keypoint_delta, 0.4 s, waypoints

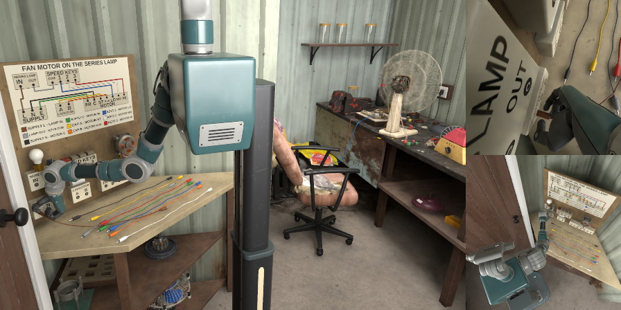R -731 659 1098, -76 61 -22, 42 72 56, 10, tips 18 29 107, 18 65 108, 6 43 74, -10 40 66, -21 39 60. Base. Camera 1520, 0 35 94, 100 0 0

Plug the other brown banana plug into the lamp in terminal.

R543477493499499496503506501t500500500i500499500m500500500r500500500l500500500 B500500500
